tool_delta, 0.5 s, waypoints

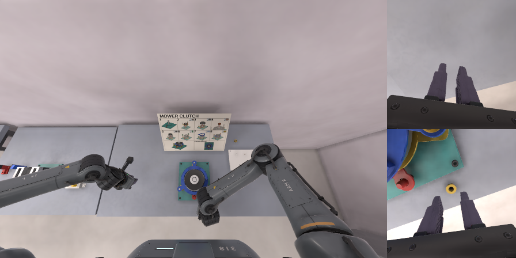R 64 842 -128, -1 100 -5, 98 0 -22, 32. L -327 744 21, 0 100 0, 87 0 -50, 20. Base. Head 0 67. Camera 902, 0 92 39, 100 0 0

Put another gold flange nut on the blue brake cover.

R494500505517471590500 L500500500 B500500500
